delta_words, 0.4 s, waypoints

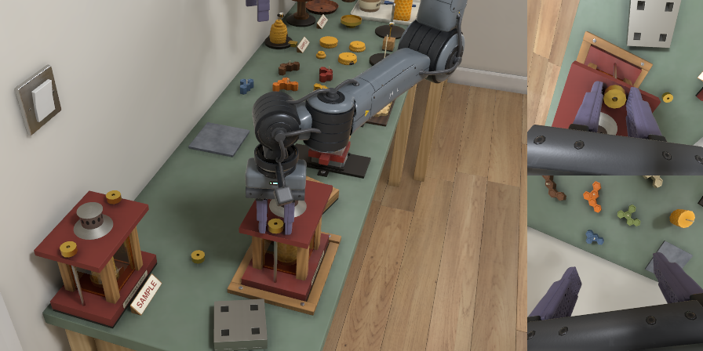R -19 601 1498, 0 100 0, 29 0 -96, 94. L 18 699 787, 0 100 0, -100 0 8, 33. Base. Camera 869, 0 60 80, 100 0 0

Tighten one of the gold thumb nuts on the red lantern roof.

R right 0 L right 0 ccw 51 B500500500
